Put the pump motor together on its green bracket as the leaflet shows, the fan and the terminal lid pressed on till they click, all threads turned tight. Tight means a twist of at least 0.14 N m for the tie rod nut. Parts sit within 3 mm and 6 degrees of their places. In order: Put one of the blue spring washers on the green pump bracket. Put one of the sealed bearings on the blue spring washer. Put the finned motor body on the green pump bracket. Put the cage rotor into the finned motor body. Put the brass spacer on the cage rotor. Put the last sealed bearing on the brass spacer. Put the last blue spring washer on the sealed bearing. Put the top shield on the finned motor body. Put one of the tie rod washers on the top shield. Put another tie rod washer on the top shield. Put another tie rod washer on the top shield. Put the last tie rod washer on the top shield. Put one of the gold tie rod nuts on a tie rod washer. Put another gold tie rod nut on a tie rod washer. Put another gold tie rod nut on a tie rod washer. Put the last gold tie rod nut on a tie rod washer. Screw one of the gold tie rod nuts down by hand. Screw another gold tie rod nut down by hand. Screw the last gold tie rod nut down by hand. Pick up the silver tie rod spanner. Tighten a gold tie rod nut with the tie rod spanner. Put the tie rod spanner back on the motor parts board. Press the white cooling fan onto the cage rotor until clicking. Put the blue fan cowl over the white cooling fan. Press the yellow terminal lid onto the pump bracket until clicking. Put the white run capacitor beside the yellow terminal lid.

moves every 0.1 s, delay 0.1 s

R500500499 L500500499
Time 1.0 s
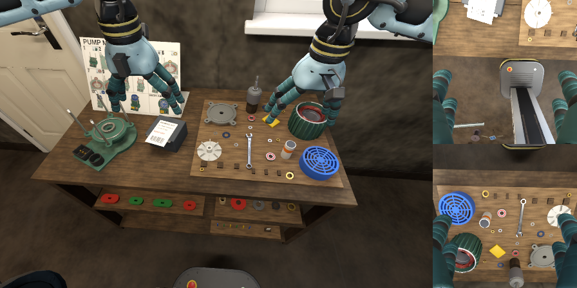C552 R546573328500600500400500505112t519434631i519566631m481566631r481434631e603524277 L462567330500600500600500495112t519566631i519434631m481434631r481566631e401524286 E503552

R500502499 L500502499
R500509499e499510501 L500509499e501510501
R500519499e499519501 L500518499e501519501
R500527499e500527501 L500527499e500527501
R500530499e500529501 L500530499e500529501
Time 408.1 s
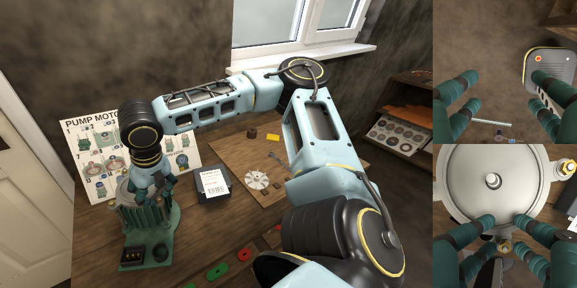C538 R461596325488598513573499568019t518482631i519518631m481518631r481482631e540535341 L387583192500600500565500576056t519536631i519464631m481463631r481536631e418562131 E451537

hold
hold
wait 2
R501499500500496500500
R499499497500476500500
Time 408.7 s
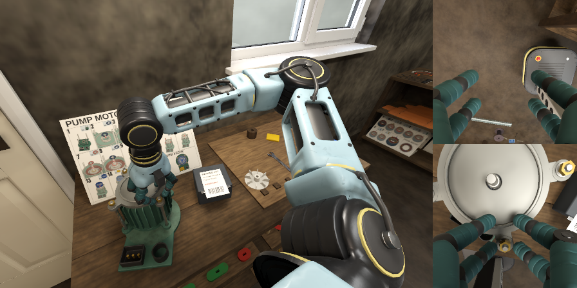C538 R461596325488598513573499568018t518483631i519517631m481517631r481483632e540535341 L387583192500600500565500576056t519536631i519464631m481463631r481536631e418562131 E451537

R497499494500453500500
R497499492499434500500e509510502
R498499491499425500500e508510502
R500499490499422501500e506510502
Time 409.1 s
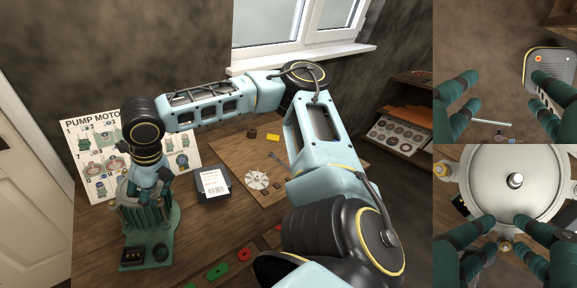C538 R460595323485599508541499591018t518483631i519517631m481517631r481483632e541537341 L387583192500600500565500576056t519536631i519464631m481463631r481536631e418562131 E451537

R502499490500421501500e503509502
R504499490500421501500e499507502
R506500491500421501500e495506502
R508500492499421500500e492504502
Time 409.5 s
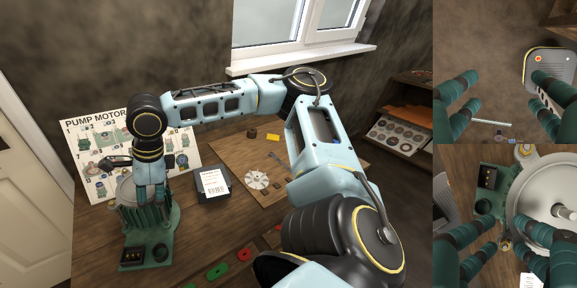C538 R460595320485599493458500591018t518483631i519517631m481517631r481483632e543539342 L387583192500600500565500576056t519536631i519464631m481463631r481536631e418562131 E451537

R510500494499421500500
R510500496500420500500
R511500498500420500500
R511500500500420500500e484501501
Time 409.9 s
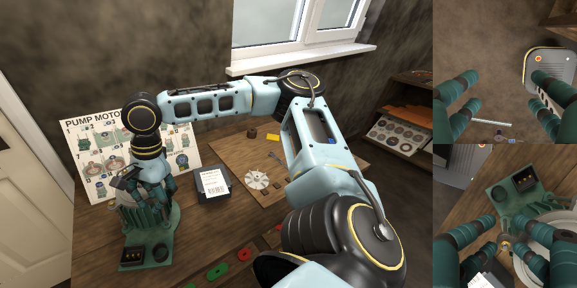C538 R463595318495599484404500527018t518483631i519517631m481517631r481483632e540541343 L387583192500600500565500576056t519536631i519464631m481463631r481536631e418562131 E451537

R511499502500421500500e485501501
R510500505500421499500e484498500
R509499506500421499500
R507499508500421499500
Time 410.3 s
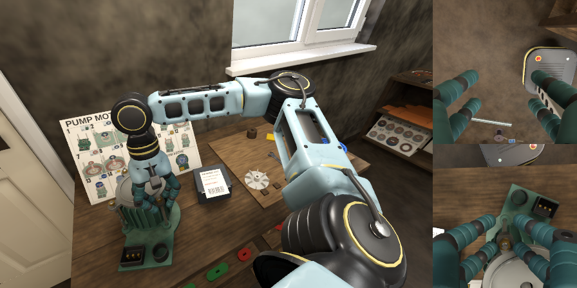C538 R466595318509599486418500443018t518483631i519517631m481517631r481483632e536542343 L387583192500600500565500576056t519536631i519464631m481463631r481536631e418562131 E451537

R505499509500421499500
R503500510500421499500e492500500
R501500510500420500500e497499500
R499500509500420500500e499499500
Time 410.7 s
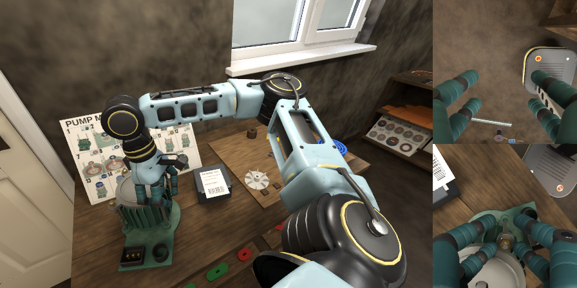C538 R468595321517599498490500400018t518483631i519517631m481517631r481483632e532542343 L387584192500600500565500576056t519536631i519464631m481463631r481536631e418562131 E451537

R497500509500420500500e501501500
R495499508501421500500e503502500
R493500507501421500500e507504501
R492499504501421500500e509504501
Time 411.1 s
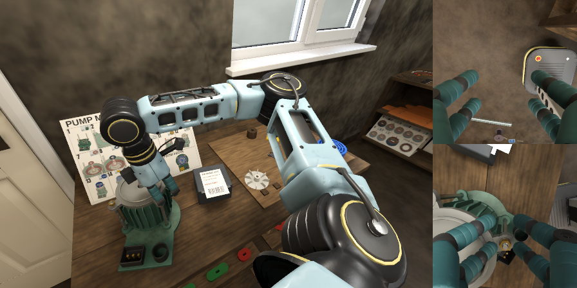C538 R467595325512599512570500429018t518483631i519517631m481517631r481483632e533542343 L387584192500600500565500576056t519536631i519464631m481463631r481536631e418562131 E451537

R492500503501425500500e511504501
R494502501500445500500
R497504500500468500500
hold
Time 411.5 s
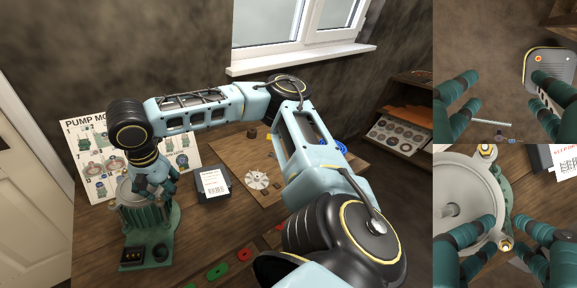C538 R464595326501598517600500494018t518483631i519517631m481517631r481483632e535544343 L387583192500600500565500576056t519536631i519464631m481463631r481536631e418562131 E451537

R501502500
hold
hold
hold
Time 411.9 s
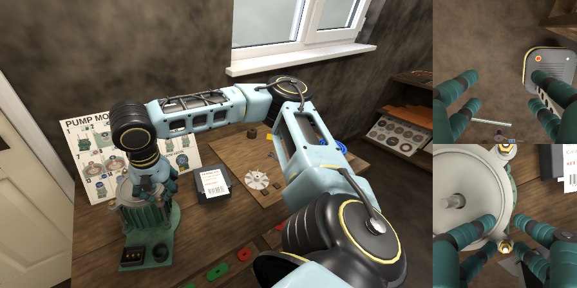C538 R463597326498598517599500513018t518483631i519517631m481517631r481483632e536544343 L387584192500600500565500576056t519536631i519464631m481463631r481536631e418562131 E451537

hold
hold
Rt500505500i500495500m500495500r500506499
hold
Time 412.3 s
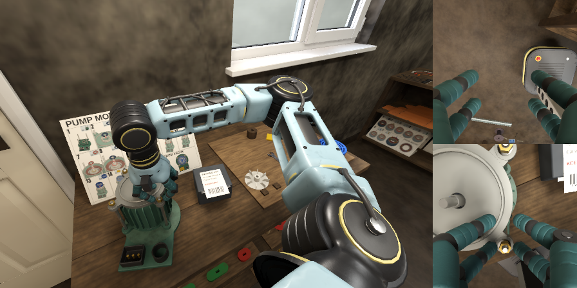C538 R463597326498599517599500513018t518483631i519517631m481517631r481483632e536544343 L387584192500600500565500576056t519536631i519464631m481463631r481536631e418562131 E451537

Rt500505500i500495500m500495500r500506500
Rt500505500i500495500m500500499r500500499
Rt500505500i500495500m500500499r500500499
Rt500505500i500495500r500500499
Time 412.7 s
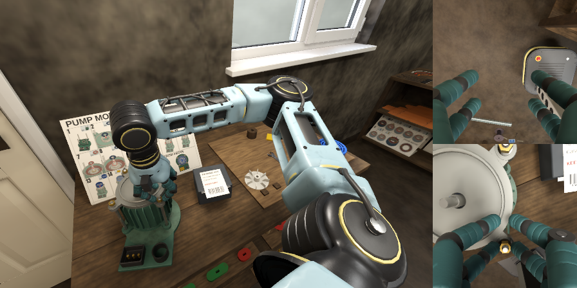C538 R463597326498599517599500513006t518489631i519511631m481515631r481486632e536544344 L387584192500600500565500576056t519536631i519464631m481463631r481536631e418562131 E451537

Rt500505500i500495500
Rt500501499i500498499m500498499r500502499
Rt500504497i500493496m500492497r500509497
Rt500501499i500496498m500495499r500505499
R502499500500509500500t500502499i500495498m500494499r500506498
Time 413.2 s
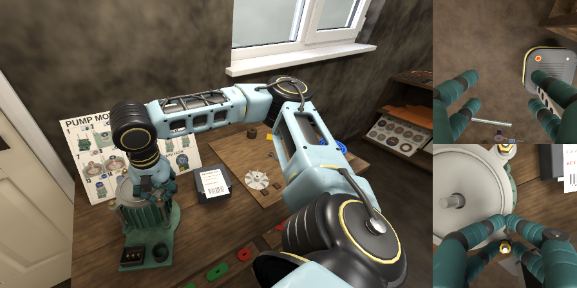C538 R463597326498599517599500513000t518493630i519507631m481514630r481486631e536544343 L387584192500600500565500576056t519536631i519464631m481463631r481536631e418562131 E451537

R505499499500531500500t500501500i500498499m500496499r500504499
R508500499500554500500
R510500497501569500500e489495499
R510500496501576500500t500502499m500497499
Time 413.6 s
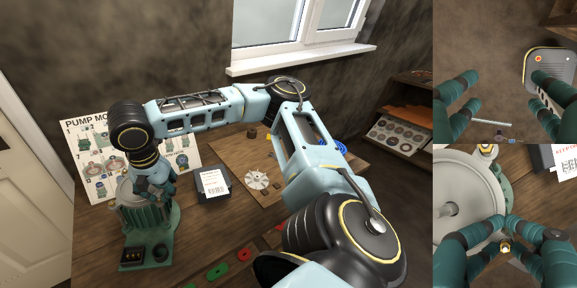C538 R464597326502599517599500487000t518493631i519507630m481514631r481487631e535544343 L387584192500600500565500576056t519536631i519464631m481463631r481536631e418562131 E451537

R509500494501578500500
R508499492500579500500
R506500491500579500500e496497499
R504500490500580500500e499496499
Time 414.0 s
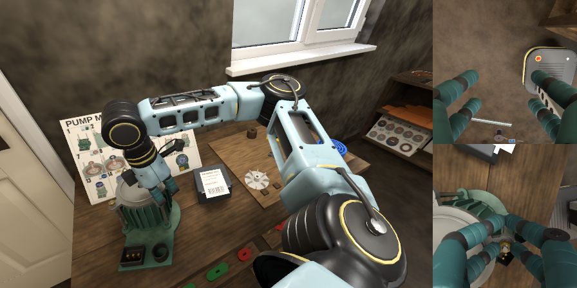C538 R467597324514599510556500417000t518493630i519507630m481513631r481487631e532543343 L387583192500600500565500576056t519536631i519464631m481463631r481536631e418562131 E451537

R502499489500580500500
R500499489500580500500
R497500490499579500500
R495500492499579500500e510500500
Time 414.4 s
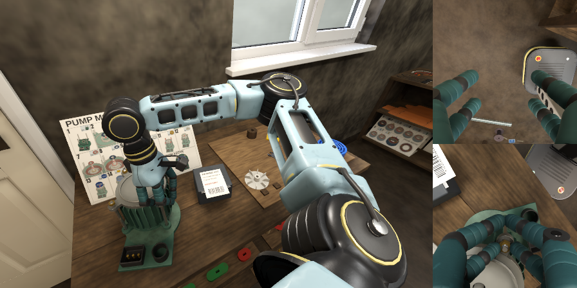C538 R468597321517599498483501401000t518493630i519507630m481513631r481487631e533543343 L387583192500600500565500576056t519536631i519464631m481463631r481536631e418562131 E451537

R494500493499579500500e512497499
R492499494499579500500
R491499496500580500500
R491499499499580500500
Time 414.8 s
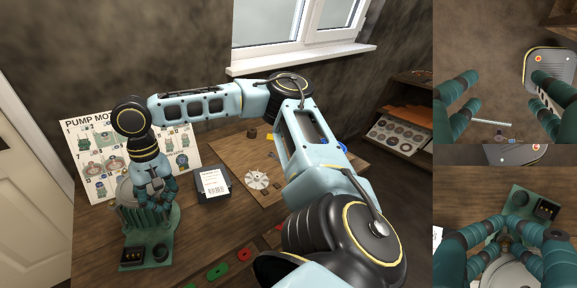C538 R466596318507599485409500459000t518493630i519507630m481513631r481487631e536542343 L387583192500600500565500576056t519536631i519464631m481463631r481536631e418562131 E451537

R491499501500580501500e515499499
R491499503500579501500e513496498
R492499505500579501500e511495498
R494499507499579501500e510495498
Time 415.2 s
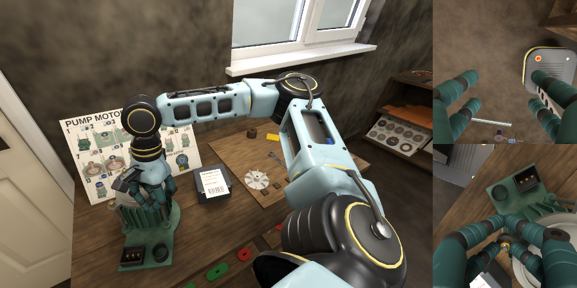C538 R462596318493599485410500544000t518493630i519507630m481513631r481487631e541542343 L387583192500600500565500576056t519536631i519464631m481463631r481536631e418562131 E451537

R495499508499579501500e506493498
R497500509500579501500e502492498
R499500510500580501500e498492498
R502500510500580501500e495489497
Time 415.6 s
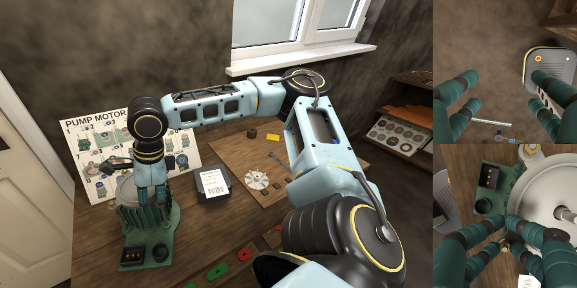C538 R460597321484599496475500597000t518493630i519507630m481513631r481487631e543540342 L387584192500600500565500576056t519536631i519464631m481463631r481536631e418562131 E451537

R504499510500580501500
R505499508501570500500
R504499505501548500500
hold
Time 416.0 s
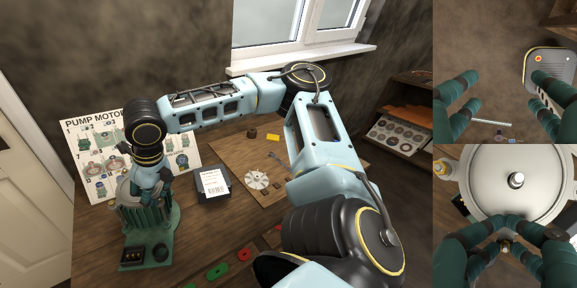C538 R460596324486599509557500582000t518493630i519507630m481513631r481487631e541537341 L387583192500600500565500576056t519536631i519464631m481463631r481536631e418562131 E451537

hold
hold
hold
R501500500
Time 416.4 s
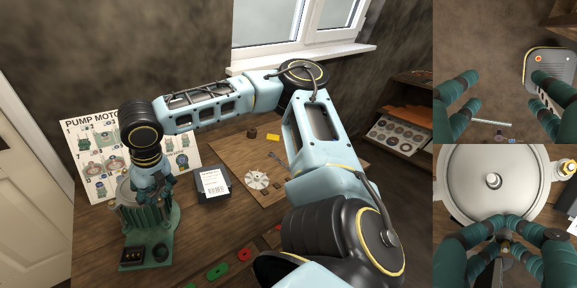C538 R461596325488598513573500568000t518493630i519507630m481514631r481487631e540536341 L387583192500600500565500576056t519536631i519464631m481463631r481536631e418562131 E451537

Rt500501500
Rt500497500i500502499m500499499r500501499
R501499500t500492500i500507500m500502500r500497500
Rt500490501i500510501m500503501r500496501
Rr500496500
Rr500498500
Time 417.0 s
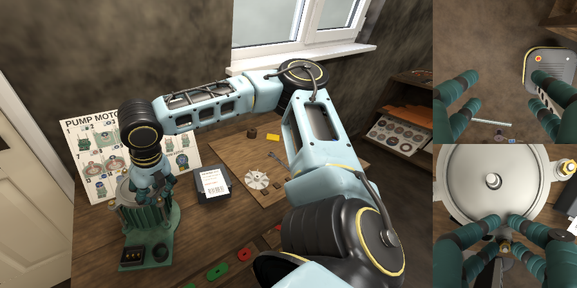C538 R461596325488598513573500568010t518486631i519512630m481515631r481485631e540536341 L387583192500600500565500576056t519536631i519464631m481463631r481536631e418562131 E451537

R501499499500492500500t500499500m500501500
R499497496500469500500
R497496493500447500500
R497497491500431500500e509509502
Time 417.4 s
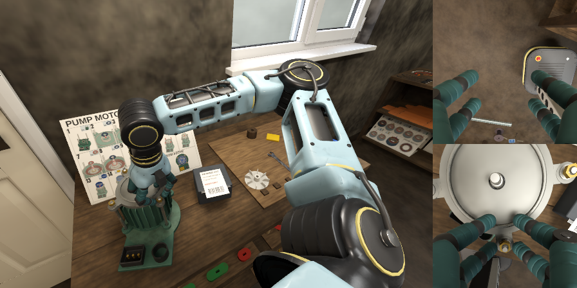C538 R461596325487598512566499575018t518483631i519517631m481517631r481483631e540536341 L387583192500600500565500576056t519536631i519464631m481463631r481536631e418562131 E451537

R499498490499424500500e506507501
R501499490499422500500e504506501
R503499490499421501500
R504499491499421501500
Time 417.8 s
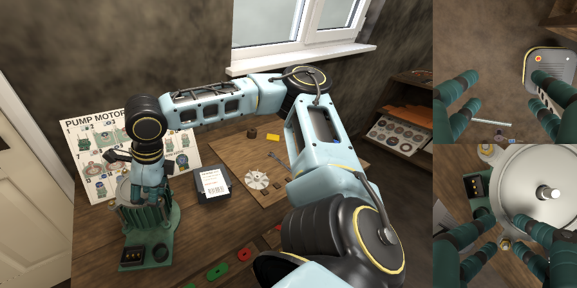C538 R460595321484599499494500600018t518483631i519517631m481517631r481483631e543539342 L387583192500600500565500576056t519536631i519464631m481463631r481536631e418562131 E451537

R506499492500420501500
R508500493500420500500e490504502
R510500494500420500500e489503502
R511500496499421500500e486501501
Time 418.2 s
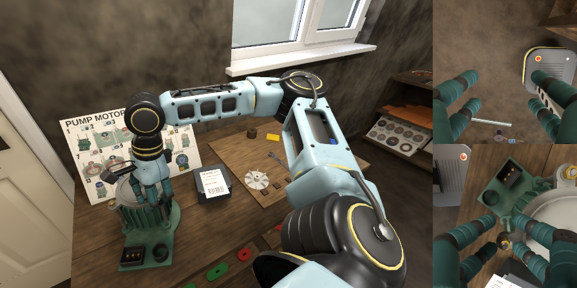C538 R461595318490599487420500560018t518483631i519517631m481517631r481483631e542541342 L387583192500600500565500576056t519536631i519464631m481463631r481536631e418562131 E451537

R512500498499421500500e486501501
R511499501500421500500
R510499503500420500500
R510500505500420500500
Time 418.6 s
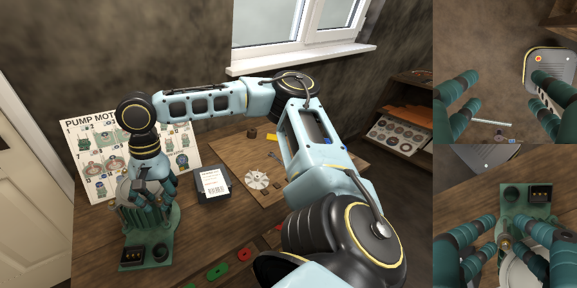C538 R465595318504599483403500477018t518483631i519517631m481517631r481483631e538542343 L387583192500600500565500576056t519536631i519464631m481463631r481536631e418562131 E451537

R508500507500420499500e486499500
R507500508500421499500
R505499510500421499500
R503499510500421500500
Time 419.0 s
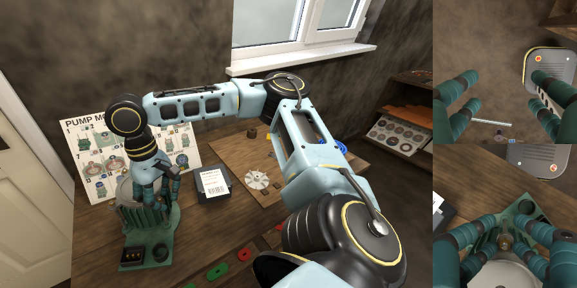C538 R468595320515599492455500411018t518483631i519517631m481517631r481483631e534542343 L387583192500600500565500576056t519536631i519464631m481463631r481536631e418562131 E451537

R500500510500421500500e496500500
R498500509501421500500e498500500
R496499508501420500500e501500500
R494499507501420500500e506502501
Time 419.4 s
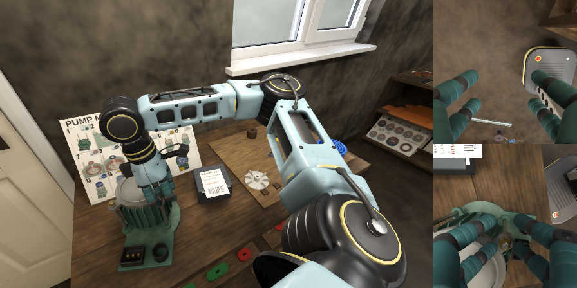C538 R468595323516599506539500408018t518483631i519517631m481517631r481483631e532543343 L387583192500600500565500576056t519536631i519464631m481463631r481536631e418562131 E451537

R493500506501420500500e509503501
R492500504501421500500e511503501
R493500503501430500500
R495502501500452500500
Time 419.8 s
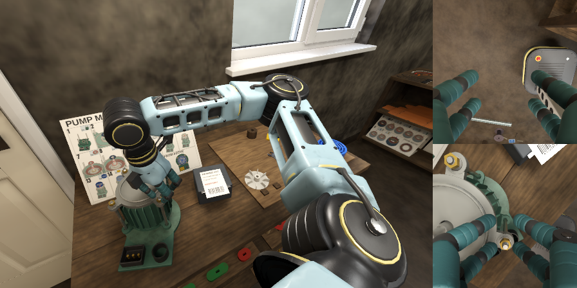C538 R465595326505599516596500471018t518483631i519517631m481517631r481483631e534544343 L387583192500600500565500576056t519536631i519464631m481463631r481536631e418562131 E451537

R498504500
R500504500500490500500
hold
hold
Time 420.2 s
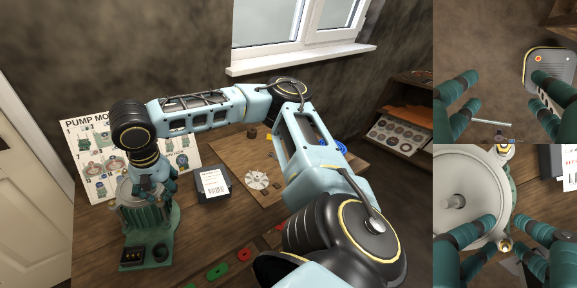C538 R463596326498598517599500511018t518483631i519517631m481517631r481483631e536545344 L387584192500600500565500576056t519536631i519464631m481463631r481536631e418562131 E451537

hold
Rt500504500i500496500m500496500r500503500
Rt500505500i500495500m500495500r500505500
Rt500505500i500495500m500495500
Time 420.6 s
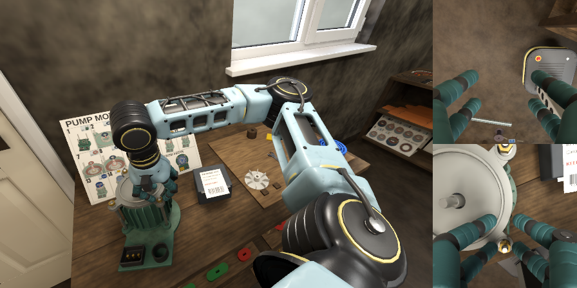C538 R463597326498598517599500513017t518484631i519516631m481516631r481484631e536545344 L387584192500600500565500576056t519536631i519464631m481463631r481536631e418562131 E451537

Rt500506500i500495500m500495500r500505500
Rt500506500i500495500m500500499r500499500
Rt500506500i500495500m500500499r500499500
R501500500500501500500t500505500i500495500
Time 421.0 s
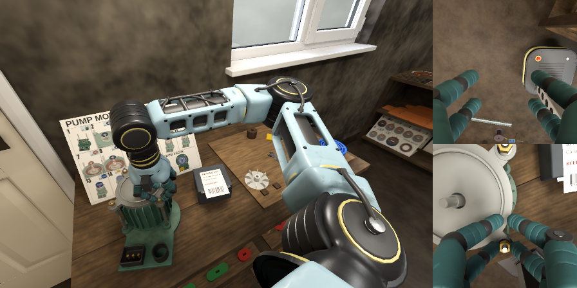C538 R463596326498598517599500513003t518491631i519510631m481514632r481486632e536545344 L387584192500600500565500576056t519536631i519464631m481463631r481536631e418562131 E451537

R503500499500519500500t500501499i500498499m500496499r500504499
R506499499500543500500t500504497i500492496m500490496r500510496
R509499498500563500500t500502498i500496497m500493498r500507498e489496499
R510499497500574500500r500505498e490495499
